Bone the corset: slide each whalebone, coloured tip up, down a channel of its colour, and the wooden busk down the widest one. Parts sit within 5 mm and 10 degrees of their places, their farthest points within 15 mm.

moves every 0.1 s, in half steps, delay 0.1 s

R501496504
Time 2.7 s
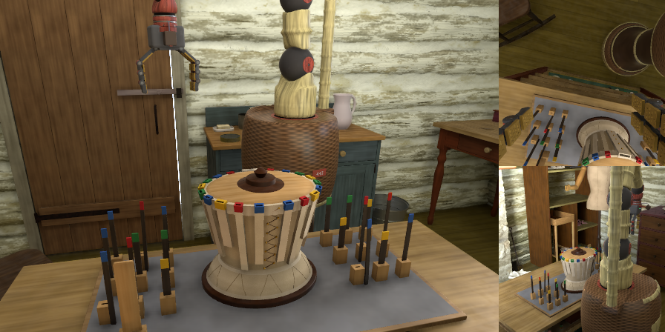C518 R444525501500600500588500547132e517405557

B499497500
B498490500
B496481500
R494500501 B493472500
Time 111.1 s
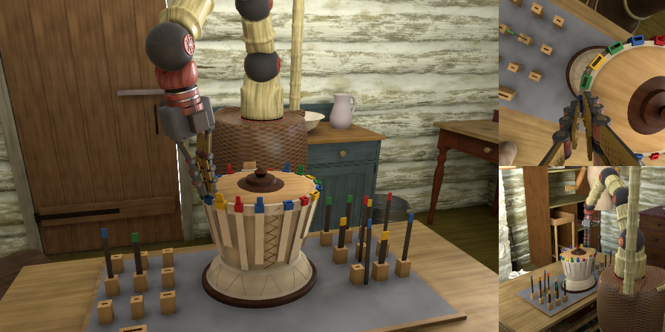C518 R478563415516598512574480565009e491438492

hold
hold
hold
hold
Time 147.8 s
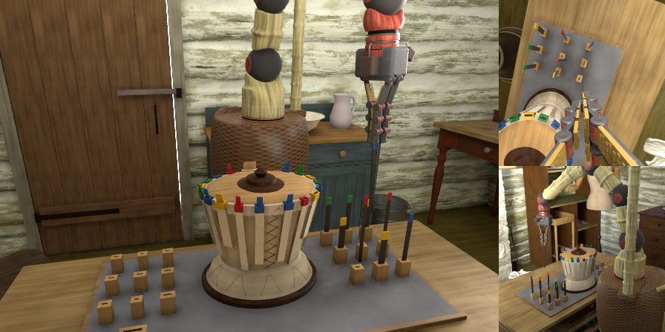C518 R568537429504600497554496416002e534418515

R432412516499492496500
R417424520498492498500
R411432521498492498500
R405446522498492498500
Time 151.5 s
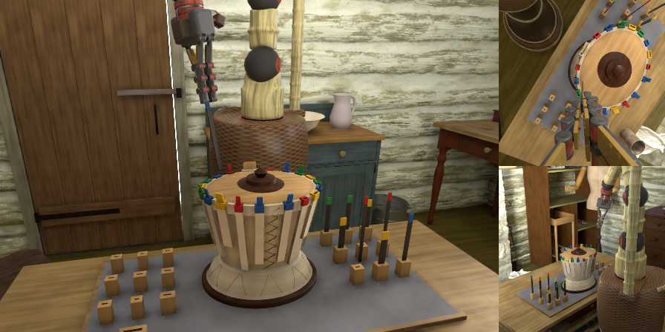C518 R476521450516598491573482434002e501405542

R494502509
R496502510
R496504510
R496504510500500498500
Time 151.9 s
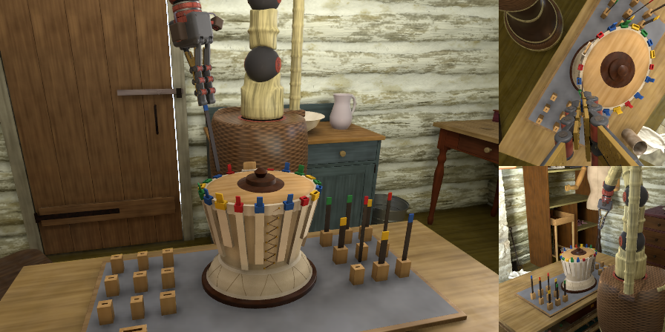C518 R474523452516598491573482434002e501405542

R496504510
R494504509
R496504510
R496504510
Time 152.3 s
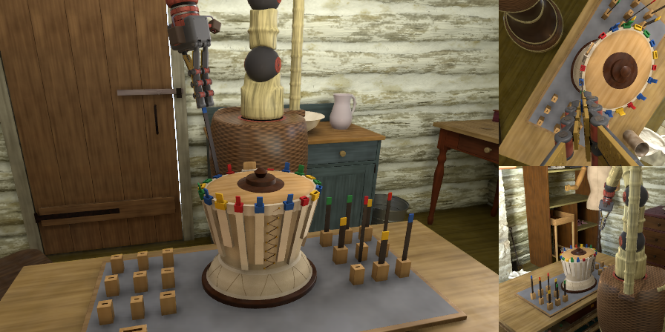C518 R473524453517598491573481434002e500406542

R499506508
R501508504
R502508502
R502508502
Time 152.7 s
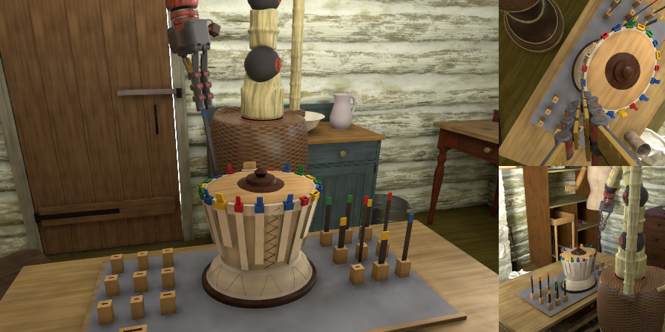C518 R473526454517598491573481434002e500406542

R502506502
R504506503
R504506503
hold
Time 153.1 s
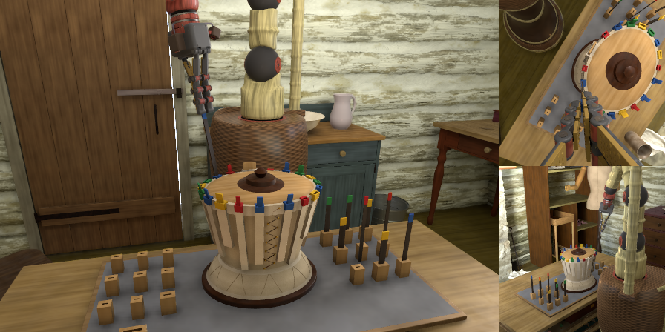C518 R473528453517598491573481434002e500406541

hold
hold
R504512503
R506528501
R511552498
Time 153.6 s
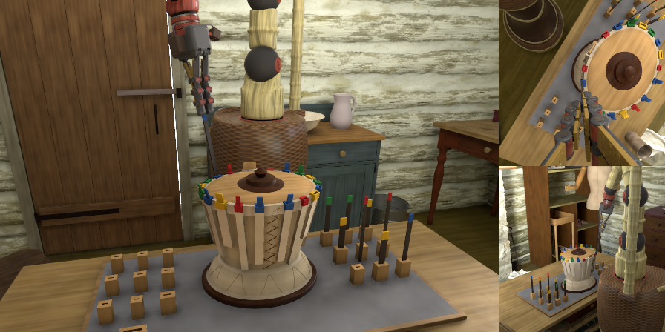C518 R473529453517598491573481434002e499407540

R515570497
R517584497
R517584497
R516584499
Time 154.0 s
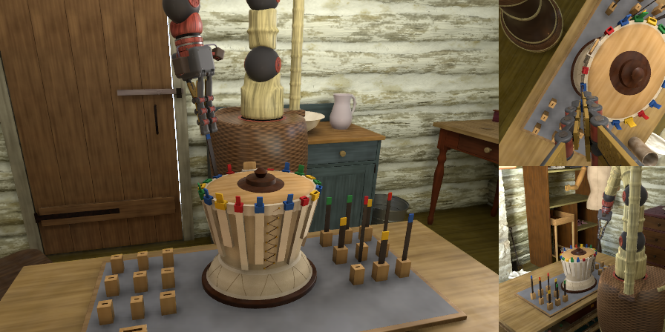C518 R476542452517598491573482434002e497410534

R516582499
R514572500
R510558502
R508538503
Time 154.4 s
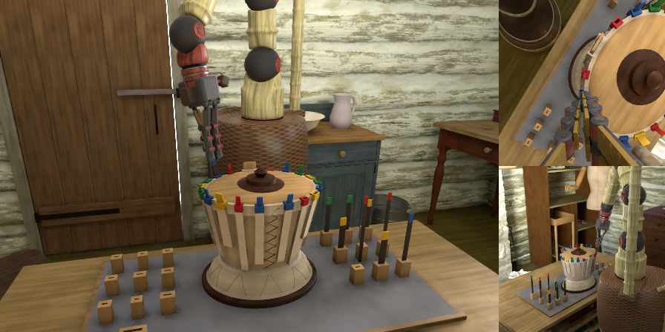C518 R478557450517598491573481434002e495416525

R503522505
R501512506
R501508506
R501508506
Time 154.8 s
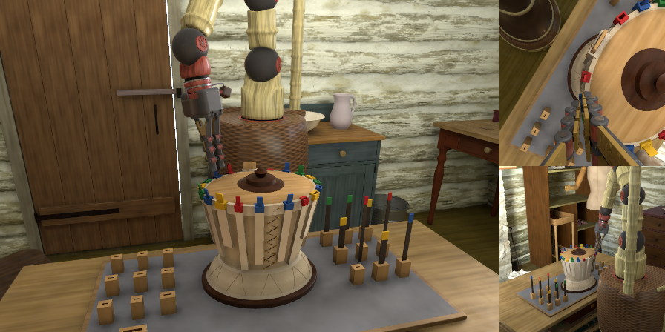C518 R479563450517598490573481434002e494418522

R501508506
hold
R501506506
hold
hold
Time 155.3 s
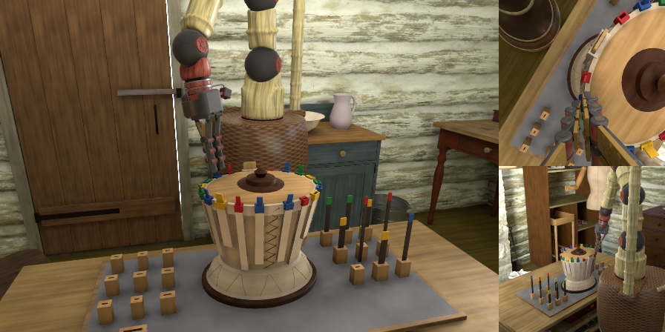C518 R479563450517598490573481434002e494418522

R501504506502500502511
R499502506
hold
hold
R499500506
